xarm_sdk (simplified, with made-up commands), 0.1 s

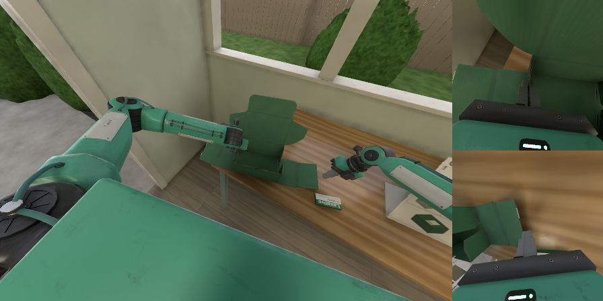R 599 -294 56, -1 37 -93, 1 -93 -37, 0. L 614 143 74, 53 1 -85, 2 -100 0, 2. Base. Camera 122 25 685, 57 21 -79, 35 -94 0
right.set_servo_cartesian([599.3, -293.9, 55.9, -158.2, 0.0, 0.7])
right.set_gripper_position(0)
left.set_servo_cartesian([613.7, 142.8, 74.1, -179.9, -31.8, 1.4])
left.set_gripper_position(16)
base.move(0.0, 0.0, 0.0)

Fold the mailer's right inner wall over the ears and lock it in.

right.set_servo_cartesian([600.2, -295.0, 33.6, -158.1, -0.2, 0.7])
left.set_servo_cartesian([613.1, 141.8, 63.5, -180.2, -30.3, 0.7])
left.set_gripper_position(1)
